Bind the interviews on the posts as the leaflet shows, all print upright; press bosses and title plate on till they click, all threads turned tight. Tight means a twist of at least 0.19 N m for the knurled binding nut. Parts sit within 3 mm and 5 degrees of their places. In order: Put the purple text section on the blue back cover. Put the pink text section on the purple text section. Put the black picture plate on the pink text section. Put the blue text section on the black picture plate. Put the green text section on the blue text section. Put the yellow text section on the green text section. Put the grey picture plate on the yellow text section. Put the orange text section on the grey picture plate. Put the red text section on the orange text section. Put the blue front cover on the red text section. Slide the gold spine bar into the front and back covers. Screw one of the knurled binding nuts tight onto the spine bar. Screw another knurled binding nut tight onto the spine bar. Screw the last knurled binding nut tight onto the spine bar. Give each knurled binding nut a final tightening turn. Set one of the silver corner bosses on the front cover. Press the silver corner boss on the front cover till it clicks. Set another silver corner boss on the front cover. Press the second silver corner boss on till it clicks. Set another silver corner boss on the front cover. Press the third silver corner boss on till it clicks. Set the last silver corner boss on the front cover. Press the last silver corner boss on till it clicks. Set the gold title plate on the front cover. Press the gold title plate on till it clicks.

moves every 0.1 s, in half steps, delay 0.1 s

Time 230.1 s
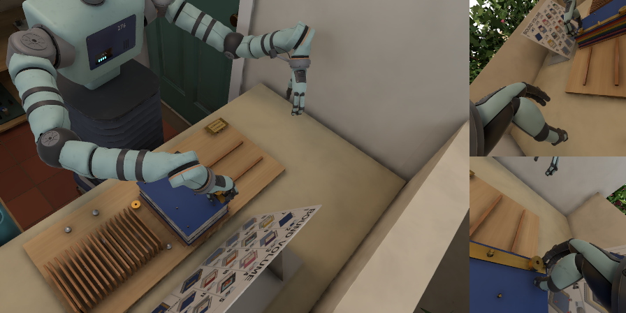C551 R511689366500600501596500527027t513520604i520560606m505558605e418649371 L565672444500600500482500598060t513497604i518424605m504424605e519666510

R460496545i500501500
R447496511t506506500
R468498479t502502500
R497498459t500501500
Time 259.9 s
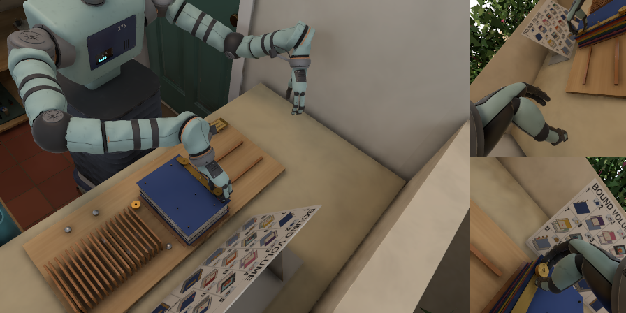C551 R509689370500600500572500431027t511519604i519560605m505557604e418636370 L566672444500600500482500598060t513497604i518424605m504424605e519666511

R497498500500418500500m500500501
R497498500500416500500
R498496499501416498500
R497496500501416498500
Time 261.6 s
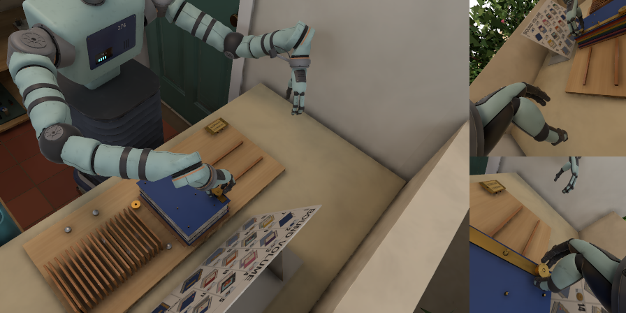C551 R509689370500600500587500549025t512520605i520558606m505557605e418646371 L566672444500600500482500598060t513497604i518424605m504424605e519666510

R497498503500516500500t500506500i500495500m500496500
R497496503498530499500t501507498i499496499m500497499
R496496502498534499500t502517495i499493498m500494497
R497496500500534500500t504525490i498489495m500489494
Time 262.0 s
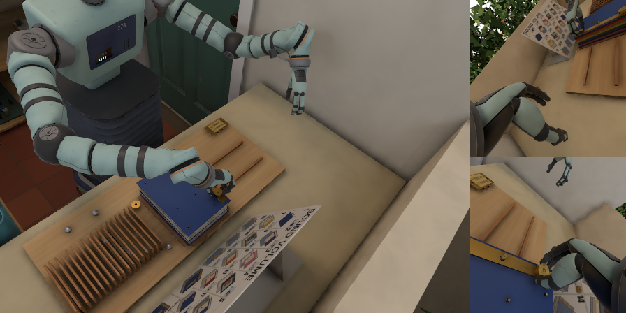C551 R509689370500600499594500535019t512523605i520554606m505554606e416646369 L565672444500600500482500598060t513497604i518424605m504424605e519666510

R499496502500526500500t503520492i498491496m499490495
R499496502500516500500t503517494i498492497m499491496
R498494499500510500500t504519493m499490495
R498494499500510500500t505522492i499491497m500489495
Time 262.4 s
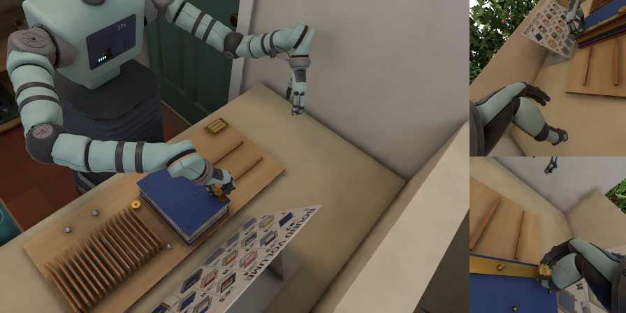C551 R509690370499600500598501519016t511524604i520552604m505554605e413644368 L565672444500600500482500598060t513497604i518424605m504424605e519666510

R498494499500510500500t505523491m500488495
R498494499500510500500m499488495
R498494499498510499500i498491497
R497494500498510499500
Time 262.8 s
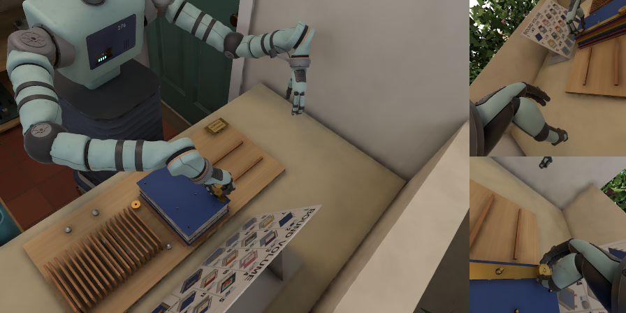C551 R509690370499600500599501511016t511525604i521552604m506555605e413643368 L565672444500600500482500598060t513497604i518424605m504424605e519666510

R498494499500512500500
R498494499500512500500e504490501
R499494502500510500500
R500494500500510500500t507522492
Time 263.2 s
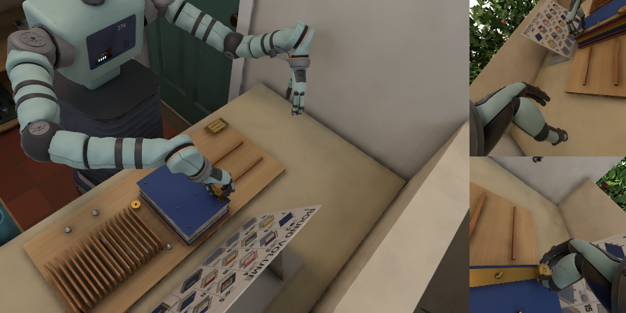C551 R509690370500600500600500503015t510525604i521552605m505554605e412641367 L565672444500600500482500598060t513497604i518424605m504424605e519666510

R498494499500510500500
R498494499500510500500
R498496499498512499500
R498496499498512499500t509522491i497490496
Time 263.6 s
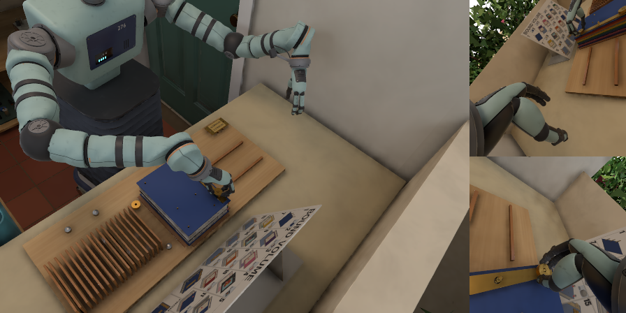C551 R509689370500600500600500496015t510525604i521552605m505554605e412640367 L565672444500600500482500598060t513497604i518424605m504424605e519666510

hold
hold
R498494499500510500500
R497494497500520500500
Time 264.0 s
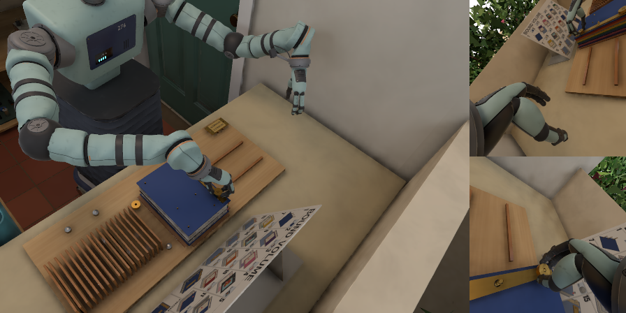C551 R509690370500600500600500491015t510525604i521552605m505554605e412640367 L565672444500600500482500598060t513497604i518424605m504424605e519666510

R497494497500522500500
R498494499500522500500
R498494499500522500500
R497494497500522500500t509522491i497489496
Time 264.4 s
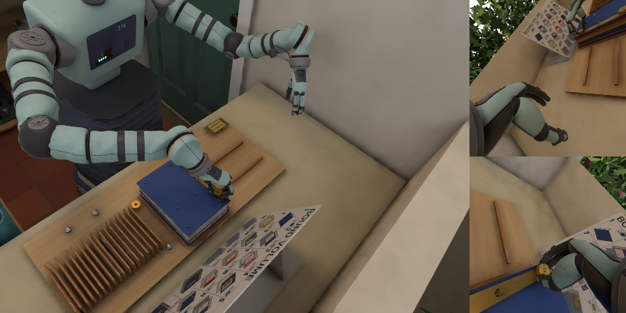C551 R509689370500600500597500476015t511525604i521552605m505554605e412638367 L566672444500600500482500598060t513497604i518424605m504424605e519666510

R497494497500522500500
R497494497498520499500
R497494497498512499500
hold
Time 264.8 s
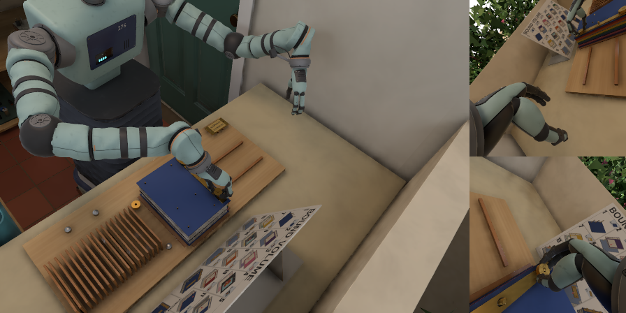C551 R509689370501600500593499462015t512525604i521552605m505554605e413637367 L566672444500600500482500598060t513497604i518424605m504424605e519666510

R497494497499502502500
hold
R497496497500502500500
hold
R498494499500510500500
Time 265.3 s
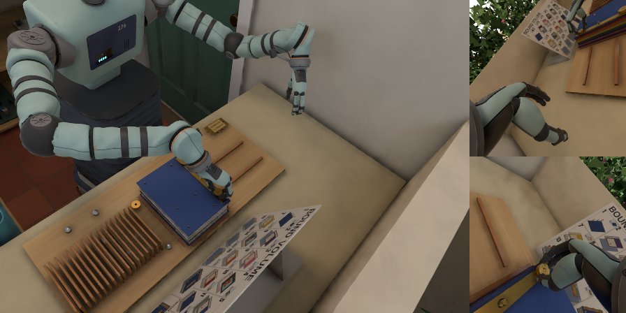C551 R509689370500600500592500461015t512525604i521552605m505554605e413637368 L566672444500600500482500598060t513497604i518424605m504424605e519666510

R498494499500518500500
R498496499499522502500t509522492i496488496
R498496499499522502500
R497494497500522500500
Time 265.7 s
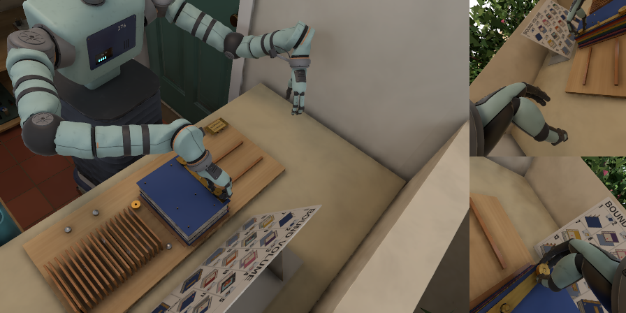C551 R509690370500600500588500452015t512525604i521552605m505554605e415636368 L565672444500600500482500598060t513497604i518424605m504424605e519666510

R497494497500522500500
R496496499498522499500
R496496499498520499500
R497496497499514502500
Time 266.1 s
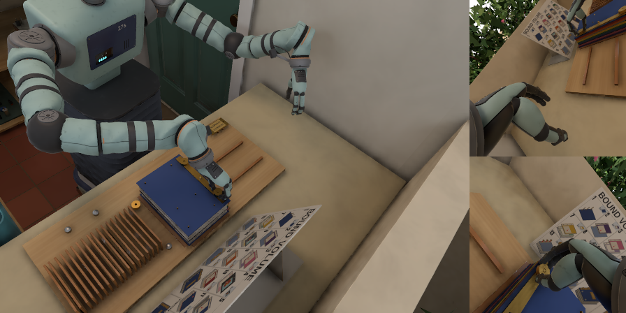C551 R509689370501600500579500439016t513525604i520552605m505554605e417635369 L566672444500600500482500598060t513497604i518424605m504424605e519666510

hold
hold
hold
R495496496500510500500
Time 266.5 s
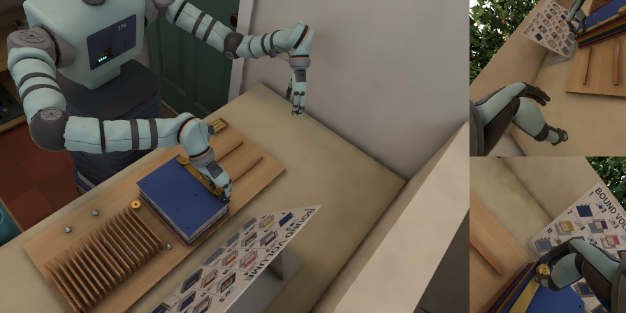C551 R509689370500600500576500435016t513525604i520552605m505554605e418635370 L566672444500600500482500598060t513497604i518424605m504424605e519666510

R495496496500518500500
R495496496500522500500
R494496498500522500500e520492511
R494496498499522502500
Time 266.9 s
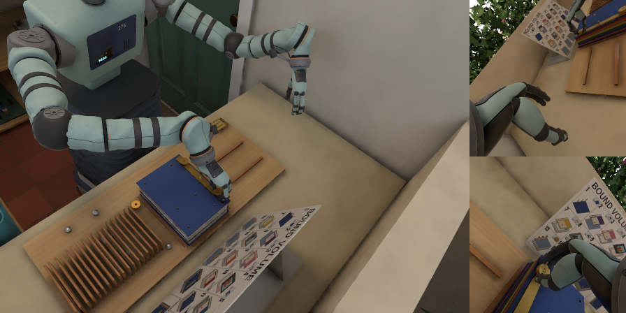C551 R509689370500600500569500427016t513524604i520552605m505554605e419635371 L566672444500600500482500598060t513497604i518424605m504424605e519666510

R495496496499522502500
R497496500500522500500
R497496500500520500500t507524490m500492496
R499496502500512500500
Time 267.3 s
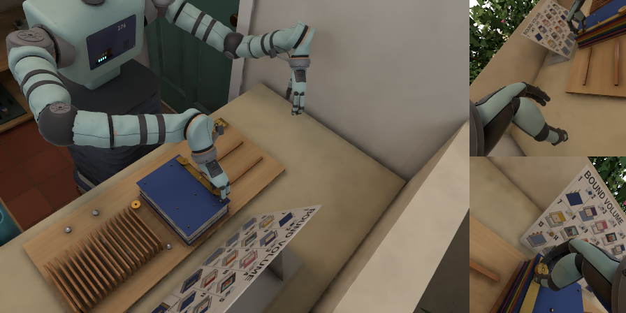C551 R509689369500600500556500417016t513524604i520553605m505552604e422633373 L565672444500600500482500598060t513497604i518424605m504424605e519666510

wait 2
Rt506518494i498490497m500494498
Rt502506499i499497499m500498499
Rt500499500i500501500m500501500
Ri500501500m500501500
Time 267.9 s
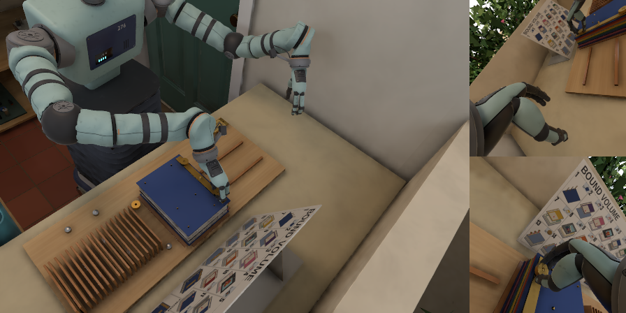C551 R509689369500600500552500415017t512524604i519554605m505553604e423633373 L565672444500600500482500598060t513497604i518424605m504424605e519666510

Rt501499500i500502500m500502500
Rt501498500i500502500m500502500
Rt501495500i500506500m500506500
R497496500t501493500i500506500m500507501
Rt501495500
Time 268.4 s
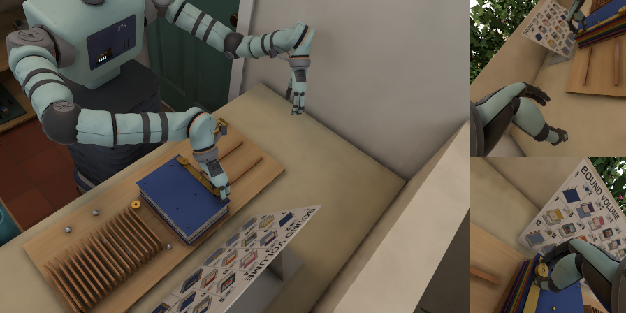C551 R509689369500600500552500415024t512520604i519557605m505556604e423632373 L566672444500600500482500598060t513497604i518424605m504424605e519666510

Rt501498500
hold
Rt500501500
R496494502
R492478501
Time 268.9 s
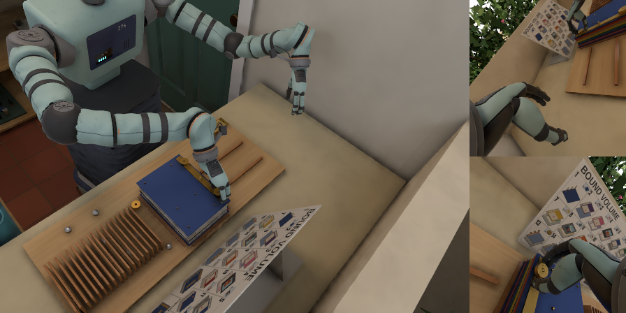C551 R509689369500600500552500414033t513516604i519562605m505562605e423632373 L566672444500600500482500598060t513497604i518424605m504424605e519666510

R480464502500498500500
R445472501500494500500
R406488498500490500500
R384500496500486500500
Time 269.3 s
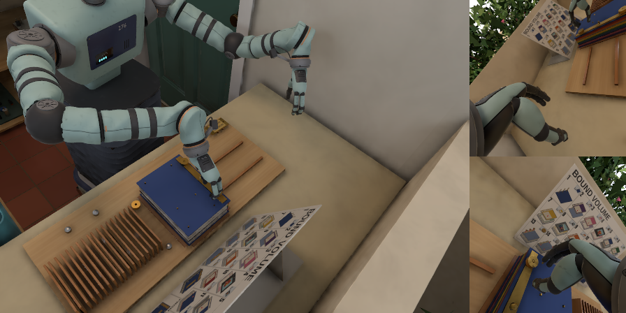C551 R500684369500600500555500416033t513517604i519562605m505562605e417629370 L566673444500600500482500598060t513497604i518424605m504424605e519666510

R379506496500486500500
R379508499502486501500
R379508499502486504500
R379510499500486503500
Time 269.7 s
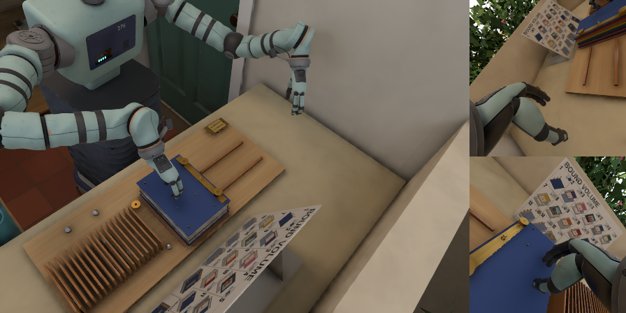C551 R474686368501600500564499423033t513517604i519562605m505562605e392627362 L565672444500600500482500598060t513497604i518424605m504424605e519666510

R385518499500486503500
R412538500502490501500
R446554500502494501500
R474556500e491514498
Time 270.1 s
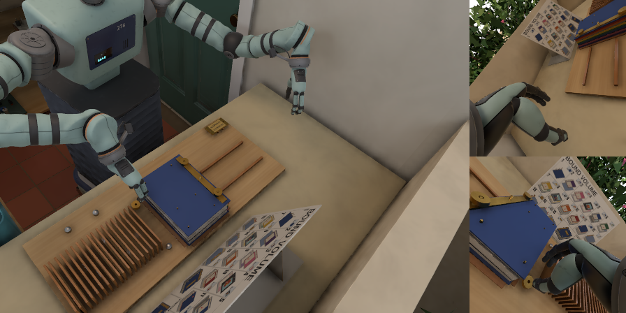C551 R453693368501600499570499429033t513517604i519562605m505562605e369626363 L565672444500600500482500598060t513497604i518424605m504424605e519666510

R493544502
R499522502
R499504502
R497498503
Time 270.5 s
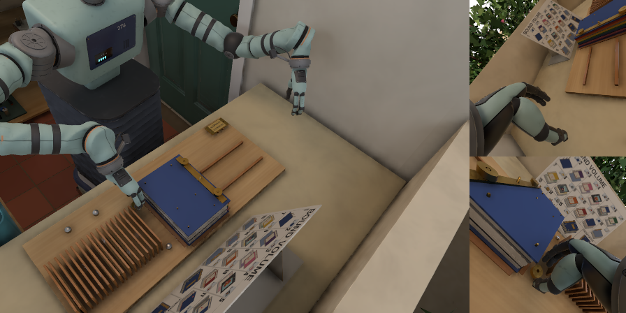C551 R451701367500600500571500429033t513517604i519562605m505562605e368629362 L566672444500600500482500598060t513497604i518424605m504424605e519666510

hold
hold
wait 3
R502496501
hold
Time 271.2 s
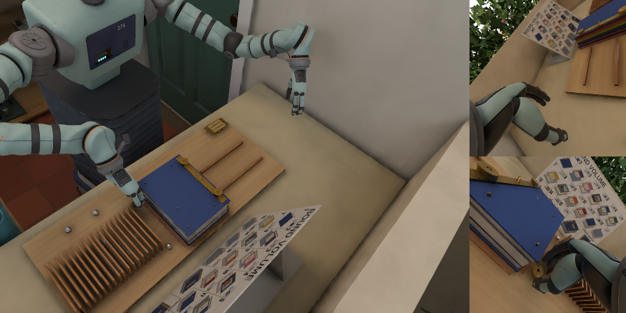C551 R451701367500600500571500429033t513517604i519562605m505562605e368629362 L565672444500600500482500598060t513497604i518424605m504424605e519666510

hold
hold
R500508503
R502518501500498500500
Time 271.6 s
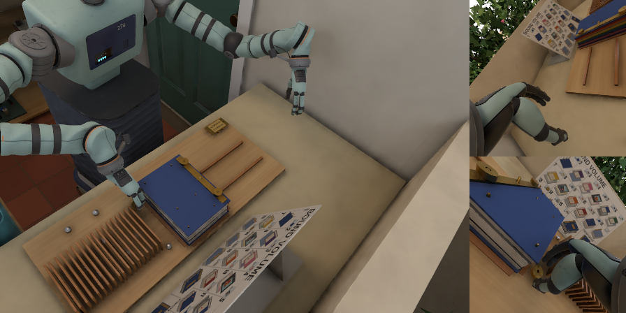C551 R452701367500600500571500429033t513517604i519562605m505562605e368629362 L565672444500600500482500598060t513497604i518424605m504424605e519666510

R500522500
R499520502
R499510502
hold
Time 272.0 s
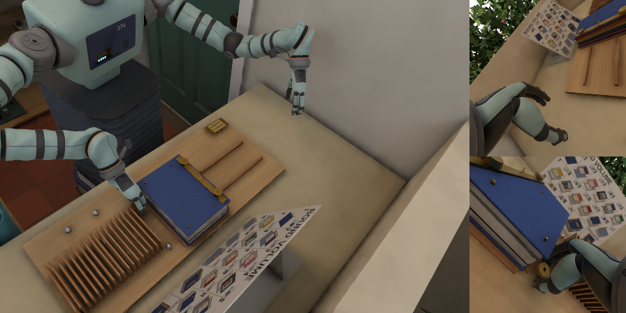C551 R452706367500600500571500430033t513517604i519562605m505562605e370632362 L565672444500600500482500598060t513497604i518424605m504424605e519666510

hold
Rt500503500i501497500m500497500
Rt500505500i501495500m500495500
Ri500495500m500495500
Rt500504500i500494500m500495500
Rt500504500i500494500m500495500
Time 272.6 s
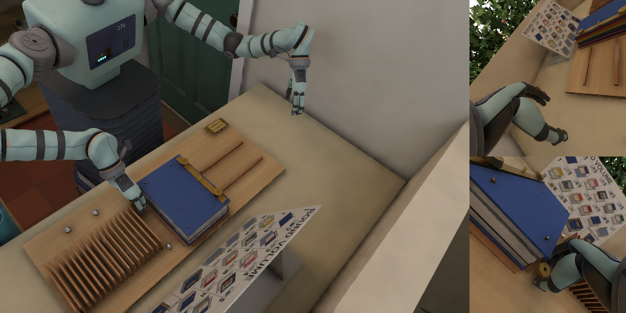C551 R452706367500600500571500430025t513520604i520558605m505558605e370632362 L565672444500600500482500598060t513497604i518424605m504424605e519666510

Rt500504500i500494500m500495500
Rt500499500i500499500m500499500
Rt500504499i499498499m500498499
Rt501509498i499497499m500497498
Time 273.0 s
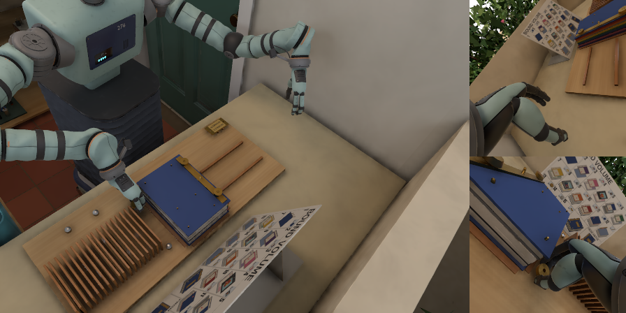C551 R452706367500600500571500430020t513522605i520553606m505554606e370632362 L565672444500600500482500598060t513497604i518424605m504424605e519666510

Rt501512497i499495498m500495498
R499494502
R499474502t501511497i499494498m500494498
R500450503500498500500
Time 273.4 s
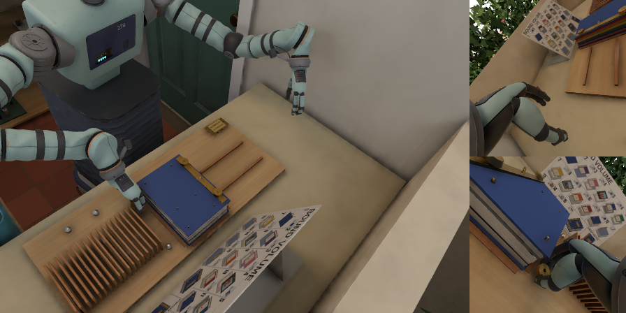C551 R452706367500600500571500430018t513523604i520553605m505554605e370632362 L565672444500600500482500598060t513497604i518424605m504424605e519666510

R506422505500492500500t500507498i499496499m500496498
R516404508500480500500
R540428515500454500500t500508498m499495498
R563462521500430500500t501510498i500495499
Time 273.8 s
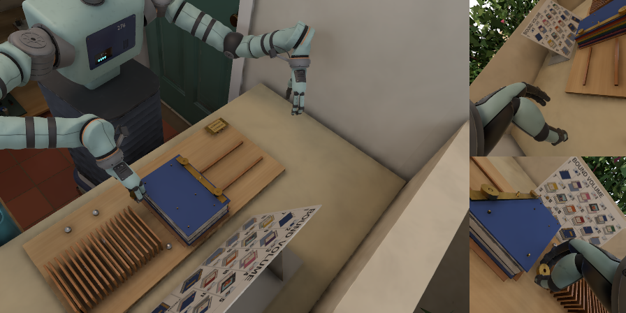C551 R454691368500600500576500435018t513523604i520553605m506554605e366625363 L565672444500600500482500598060t513497604i518424605m504424605e519666510

R573480524500418500500t501511498
R575486525500416500500
R575488525501416498500t501511497m500494498
R575488525501418498500
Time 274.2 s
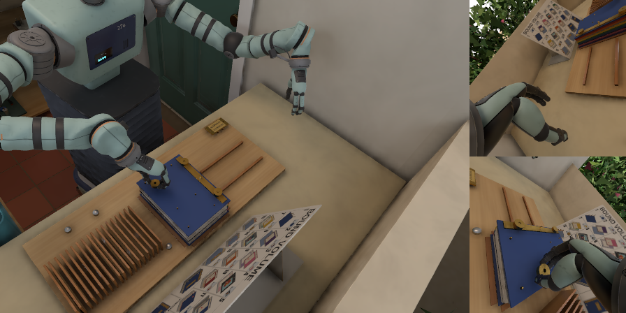C551 R469686373499600500599501489017t513523604i521553605m505554605e375626362 L565672444500600500482500598060t513497604i518424605m504424605e519666510

R575488525501418498500
R572488526501416498500
R569490526498418499500
R565492525498426499500e614530529
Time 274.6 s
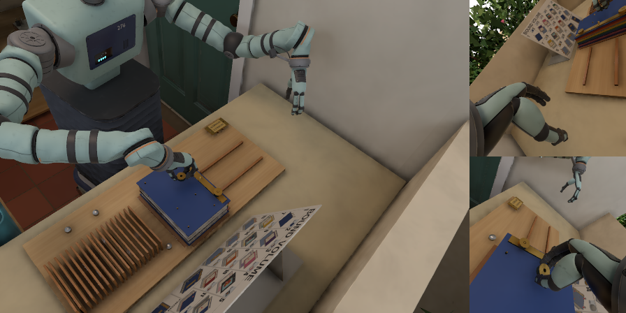C551 R485683378499600500587501550017t513524604i521553605m505554605e394633362 L565672444500600500482500598060t513497604i518424605m504424605e519666510

R546502520500446497500e591522528
R525514513500468497500
R509510505
R500500503500498500500
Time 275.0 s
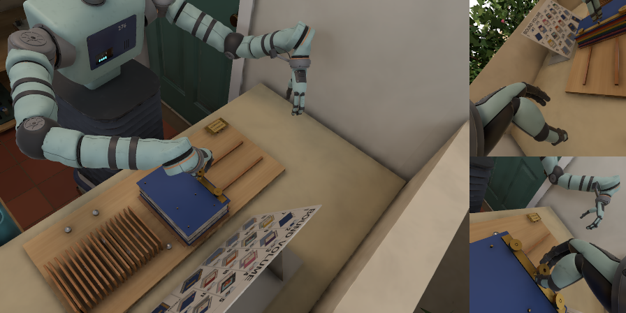C551 R496685382500600500558500581017t513524604i521553605m505554605e412638367 L566673444500600500482500598060t513497604i518424605m504424605e519666510

hold
R497496500
hold
R499498502498500499500
hold
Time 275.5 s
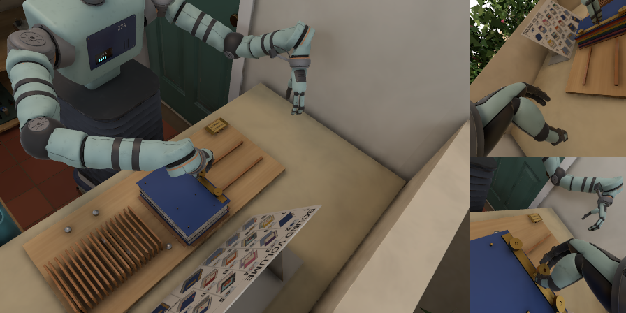C551 R497685382500600500557500582017t513524604i521553605m505554605e413639367 L566672444500600500482500598060t513497604i518424605m504424605e519666510

R497496500
hold
R496500502i498494498
R494504501
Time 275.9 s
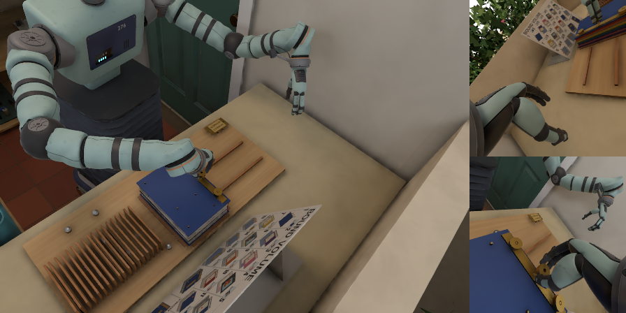C551 R497685382501600500557500582017t513524604i521553605m505554605e413639367 L565672444500600500482500598060t513497604i518424605m504424605e519666510

R494504501
R496504502t501507498i500496499m500496499
R497502503i500496499
R499502502
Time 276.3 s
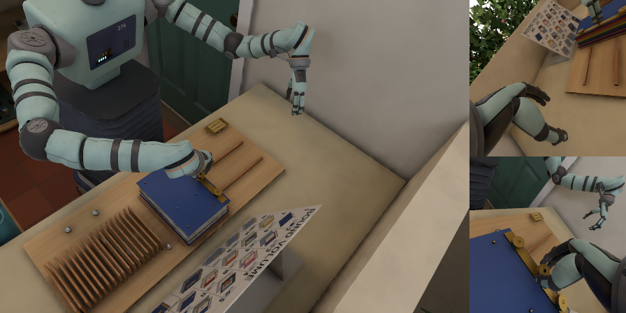C551 R496687382501600500557500582017t513523604i520553605m505554605e412640367 L565672444500600500482500598060t513497604i518424605m504424605e519666510

R499502502t501509498
Rt501510498i499496499m500496499
Rt502512497m500495498
Ri499495498
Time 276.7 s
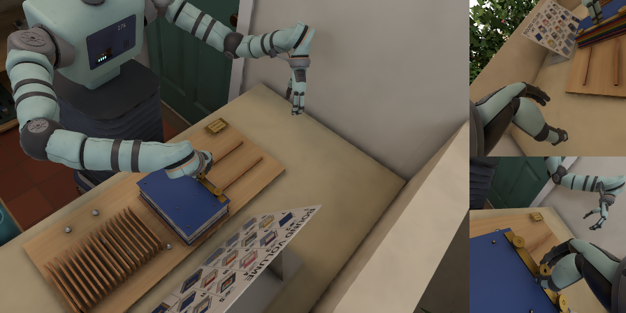C551 R496687382500600500557500582017t513523604i520552605m505554605e412640367 L565672444500600500482500598060t513497604i518424605m504424605e519666510

Rt501507499i499496499m500496499
hold
Rt500507498
Rm500496498
